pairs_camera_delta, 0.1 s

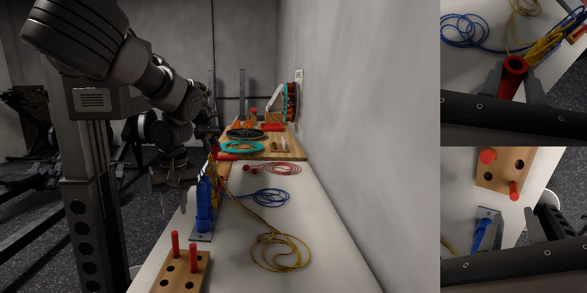R -116 162 637, -4 94 34, -92 10 -39, 33. L -22 10 1062, 37 75 -55, -85 3 -53, 32. Base. Camera 474, -2 -96 -26

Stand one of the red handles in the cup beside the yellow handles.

R: position x=-2 y=+25 z=-2 rotation rx=-4.6 ry=+2.9 rz=-2.5 | L: position x=-3 y=+5 z=-37 rotation rx=-8.6 ry=+9.2 rz=-8.4 grip=-6 | base forward=+0 left=+0 turn_left=+0.0
